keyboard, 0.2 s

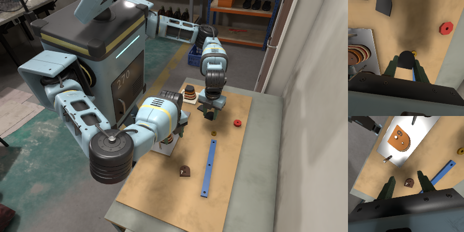R -28 701 530, 0 100 1, 87 -1 49, 59. L 142 719 672, 0 100 -1, 84 0 -54, 40. Base. Camera 840, -3 73 68, 100 4 0

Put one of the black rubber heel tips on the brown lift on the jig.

R> d15 f6 s29 q19 L> a44 w15 e20 x4
